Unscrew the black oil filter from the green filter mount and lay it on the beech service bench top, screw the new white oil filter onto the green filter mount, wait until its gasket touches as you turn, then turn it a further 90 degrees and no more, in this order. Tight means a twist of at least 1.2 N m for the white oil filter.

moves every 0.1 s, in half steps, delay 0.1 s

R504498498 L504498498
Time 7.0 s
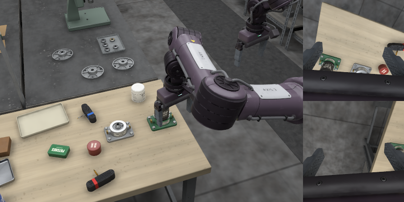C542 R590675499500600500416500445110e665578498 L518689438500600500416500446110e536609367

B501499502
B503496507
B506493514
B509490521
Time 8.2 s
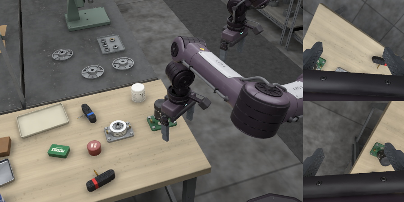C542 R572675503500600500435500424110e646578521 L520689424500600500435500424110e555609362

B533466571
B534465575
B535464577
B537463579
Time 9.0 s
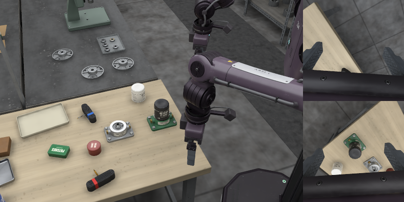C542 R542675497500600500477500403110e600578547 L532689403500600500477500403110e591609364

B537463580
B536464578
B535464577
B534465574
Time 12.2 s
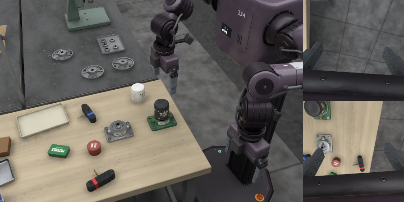C542 R510675466500600500546500411110e519578541 L563689388500600500545500411110e635609399

hold
hold
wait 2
R500508512500544500500 L504524490496516508500e516514500
R499520524500590500500 L505552476494532516500e536532501
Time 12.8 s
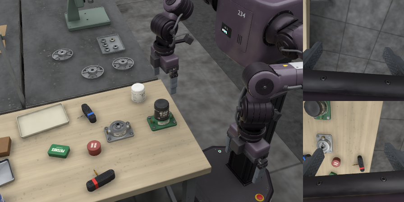C542 R509675466500600500541500409110e519578540 L563690388499600499544500410110e635609399

R499530530500604500500 L503572474494536520500e536532503
R497534534500604500500 L498582482494536520500e530524505
R495538540500604500500 L484578516495536522500e518524502
R495540544500606500500 L467566553497538522500
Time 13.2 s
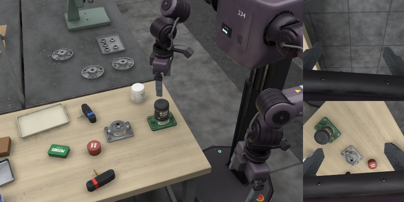C542 R509682473500600500464500407110e509585544 L563707383484599498517500402110e643616400

R495540544498606500500 L458550577498538520500
R497542544500604500500 L454540587500536520500
R497542542500604500500 L452532591501536522500
R497540540500604502500e473536523 L454528591503536522500
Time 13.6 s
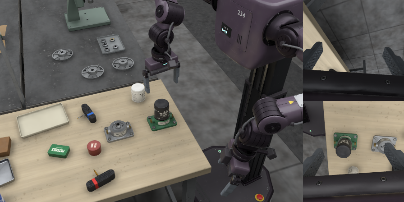C542 R507692482501600500407500462110e500594551 L553718399469595504488500401110e644623399

R497540542500604500500e480534522 L456524593506536520500
R497542542500604500500 L454520593506536520500
R497542542500604500500 L454518595508536518500
R495542542500606500500 L454518597510536518500e478600511
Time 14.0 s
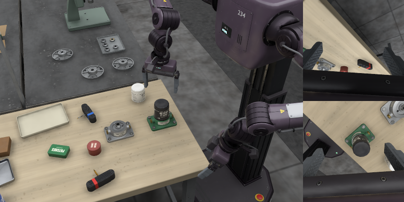C542 R506701490500600500409500541110e494603558 L542724419458589518461500408110e643641399

R495542542500604500500 L454518597510536518500
R497542542500604500500 L456518597512538518500
R497542542500604500500e489538528 L458518595514536516500
R497542542500604500500e491534532 L458516595514536514500
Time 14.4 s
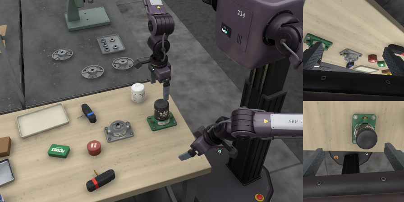C542 R505711499500600500467500594110e490613565 L531728440454580538436500423110e637662402

R497542540500604500500e493536528 L460516597514536514500
R497544536500604500500 L460516597516536512500
R497544528500604500500 L460516595518536510500
R498542520500606500500 L462516591518536510500
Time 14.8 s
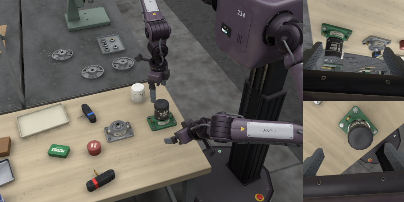C542 R504721507500600500545500589110e488621572 L521732461460570559417500444110e624678408

R500536510500606500500 L470514579518536510500
R502530504500596500500e498528498 L479508564516534508500
R504516502500558500500 L489502536510520504500
R504504500500520500500
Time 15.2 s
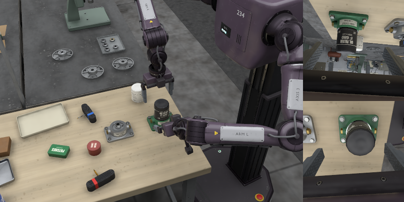C542 R503729509500600500594500535110e487629574 L514735477474559576405500467110e607686414

R504498500
L504498500500500500500
hold
R502502502500500500478 L500502506500500500478
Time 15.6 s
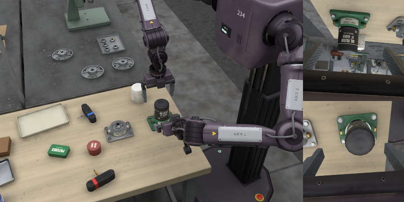C542 R504729509500600500595500532110e487630574 L514735477474559577405500468110e605686414

R508522502 L497510526
R516542502500500502500 L493518552
R516542504 L488526574
R512532504 L488532586
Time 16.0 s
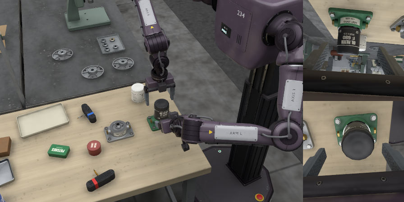C542 R506735509500600500595500532095e487633573 L512738485474559577405500468088e603688417

R510524502 L486536590
R508518502 L484536590
R506510502 L484536580
R504502500 L487534564
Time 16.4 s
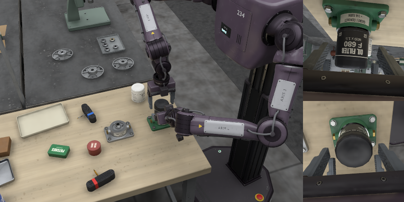C542 R507740509500600500595500532088e487637571 L508746505475559577405500468088e597694427

L489526546
L493518530
L496514520
L498510514
